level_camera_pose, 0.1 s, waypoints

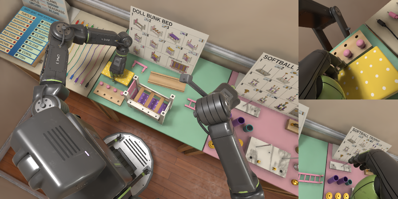R 211 623 195, 0 100 0, 75 0 66, 96, tips 15 -12 123, 21 106 124, 4 106 125, -13 107 122, -28 104 102. L -191 1013 492, 0 100 0, 46 0 89, 60, tips 15 5 125, 15 -97 126, 6 -43 65, -10 -41 58, -22 -40 52. Base. Camera 1829, -1 95 31, 100 1 0
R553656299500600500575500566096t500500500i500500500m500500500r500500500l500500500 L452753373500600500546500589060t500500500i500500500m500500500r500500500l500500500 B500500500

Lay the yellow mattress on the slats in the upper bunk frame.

L453746373500600500546500589045t500487502i500510502m500499499r500499498l500500498
